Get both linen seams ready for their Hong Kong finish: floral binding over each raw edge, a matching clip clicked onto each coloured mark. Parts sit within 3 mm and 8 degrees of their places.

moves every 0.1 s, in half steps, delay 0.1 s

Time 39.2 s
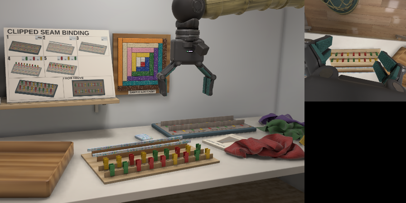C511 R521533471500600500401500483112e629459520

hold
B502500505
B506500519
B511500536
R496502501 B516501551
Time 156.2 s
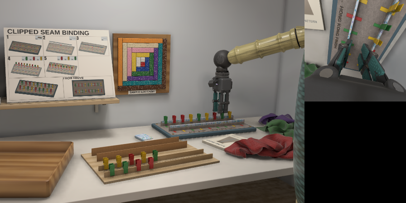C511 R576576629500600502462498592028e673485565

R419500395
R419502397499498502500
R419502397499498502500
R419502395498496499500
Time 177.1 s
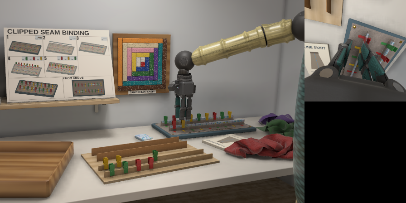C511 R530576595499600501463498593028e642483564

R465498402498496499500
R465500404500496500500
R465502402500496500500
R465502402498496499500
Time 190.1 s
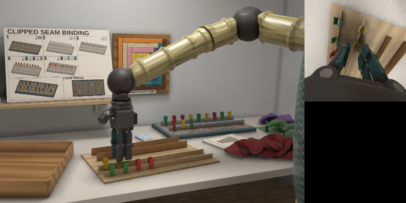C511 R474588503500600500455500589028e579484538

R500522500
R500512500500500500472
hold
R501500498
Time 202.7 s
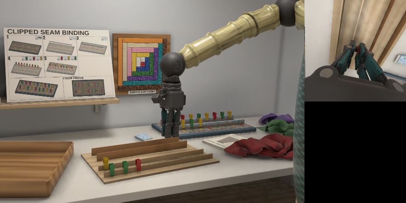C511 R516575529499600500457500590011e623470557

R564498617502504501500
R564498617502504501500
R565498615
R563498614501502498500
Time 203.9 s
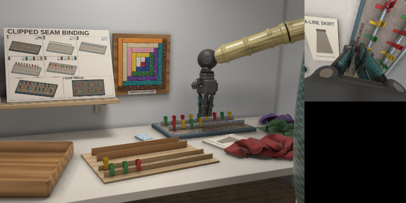C511 R558574605499600500462499593011e665479564

R531518557502502501500
R515520530
R503514509
hold
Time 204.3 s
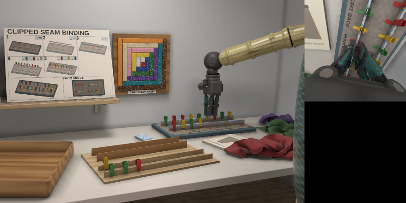C511 R565578619499600501463499593011e667484565

hold
hold
R500500500
hold
R498500499
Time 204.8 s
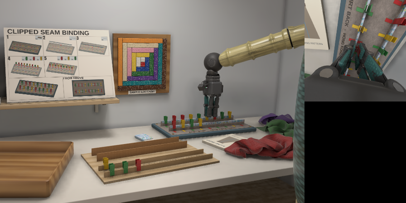C511 R565578619499600501463499593011e667484565

hold
hold
hold
R501508498
R501518498
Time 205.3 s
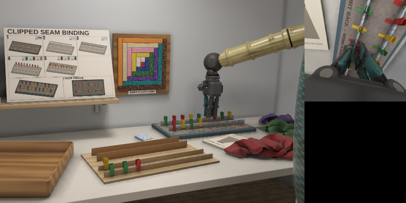C511 R565578619499600501463499593011e667484565

R501524498499500497500
R498524499
R498520499500500500500
R501518498
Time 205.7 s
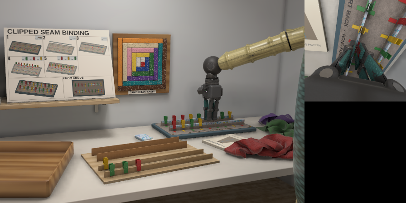C511 R565584619500600500463500593011e665487566

R503516499
R500518500
R498518499
R498516499
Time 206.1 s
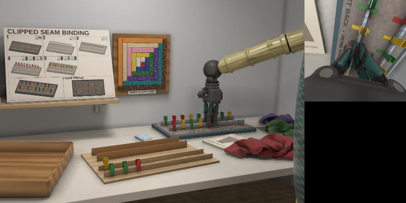C511 R565588619500600500463500593011e665489566

R500514500
R500518500
R500520500
hold
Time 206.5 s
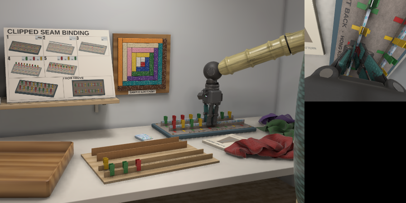C511 R565588619499600501463499593011e665489566

hold
R498512499
R498506499
R500502500
R500498500501500498517
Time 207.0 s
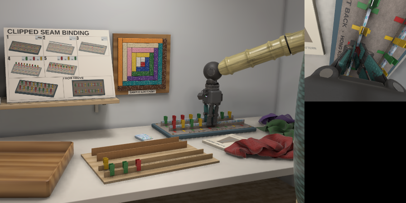C511 R565588619499600501463499593011e665489566

hold
R498498499
hold
hold
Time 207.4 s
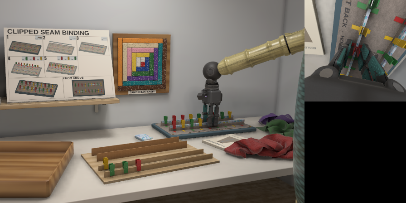C511 R565588619500600501463499593028e665489566

R500488500
R500474500
R499462497
R497456495
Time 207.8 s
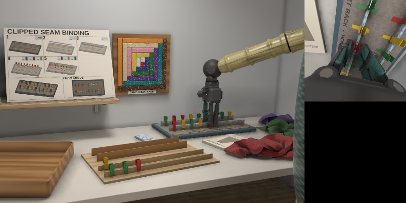C511 R565585619500600501463499593028e665487566

R486458480
R472464459
R453474432
R440486408500498500500e475486498
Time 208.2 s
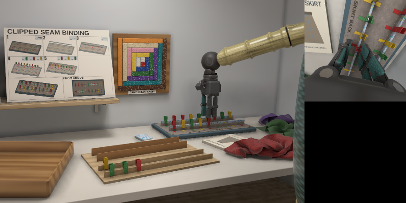C511 R561576613500600501463499593028e665482565

R431494397
R428500395
R428500394498498499500
R429502392
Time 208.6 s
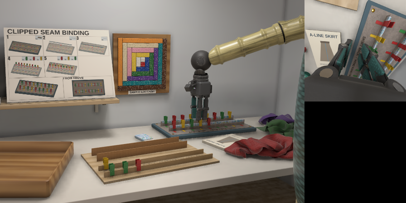C511 R546575591500600501462499593028e658478564

R430502394499496502500
R430502394
R430500394
R428500394498498499500
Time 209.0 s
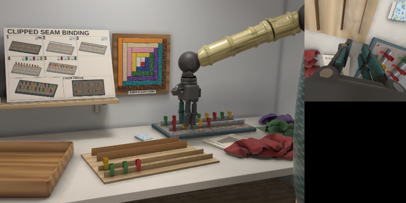C511 R529576565500600501460499592028e641475562

R428502394498496499500
R430502394499496502500
R430502394499496502500
R430500394
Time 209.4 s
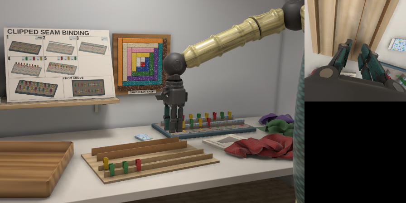C511 R516576545500600501458499591028e628473559

R428500394500498500500
R428502394500498500500
R430502394
R430502394499496502500
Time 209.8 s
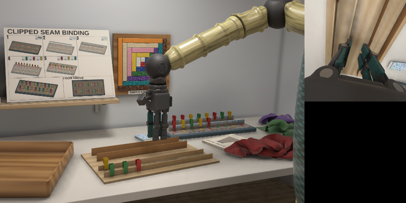C511 R499577519500600501457499590028e604472550

R429502396
R431504399
R438510407
R452518425
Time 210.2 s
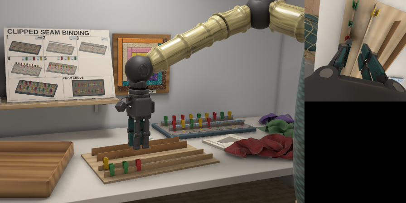C511 R486578500500600501455499589028e590473543

R470524452
R484526478
R496516494
R501506498
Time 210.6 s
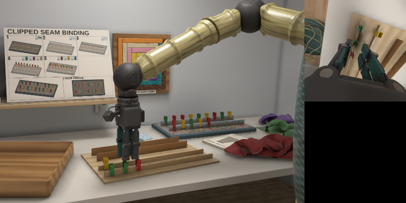C511 R480583491500600501455499589028e580477536

R501500498500498500500
hold
hold
hold
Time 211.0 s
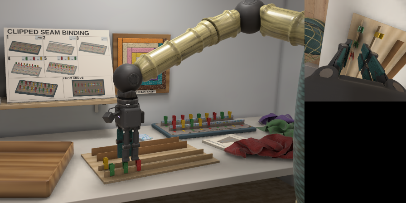C511 R480583491500600501455499589028e580477536

hold
R502500501
hold
R502498501
hold
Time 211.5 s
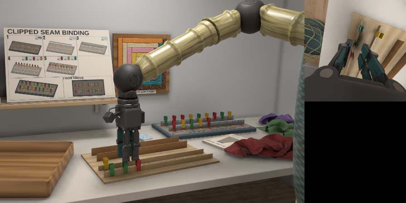C511 R480583491500600501455499589028e580477536

hold
hold
R501508498497500501500
R501518496
R501528498
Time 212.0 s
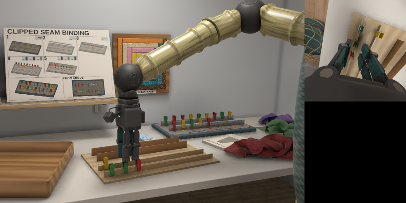C511 R480583491499600500455499589028e580478537

R498532499
R499532497
R501530498
R502522501
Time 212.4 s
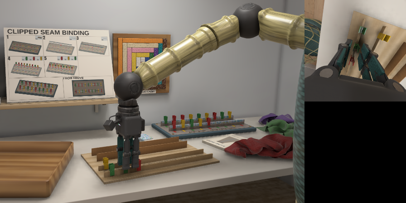C511 R480590490499600500455500589028e579482537

R500512500500500500472
R500504500
hold
hold
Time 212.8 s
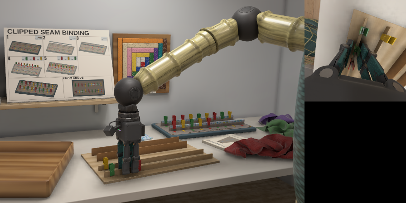C511 R480593490499600500454500589014e578484537

R500498500
R500490500
R500476500
R500460500
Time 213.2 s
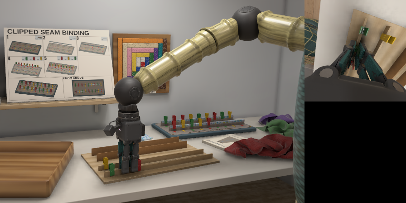C511 R480592490499600500455500589011e578483537

R503448503
R516440520
R533440545
R554456577
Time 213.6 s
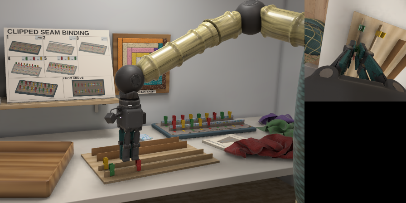C511 R481582492499600500454499589011e582477538

R569476597500502500500
R576490608
R576496606501502498500
R578498606
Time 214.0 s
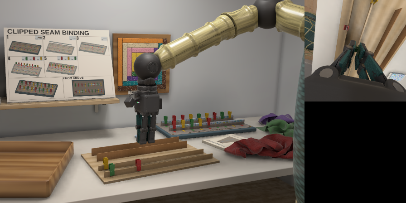C511 R495575511498600500455499589011e601472548

R576498606501504498500
R577500608
R577500608501502498500
R578498606501502498500
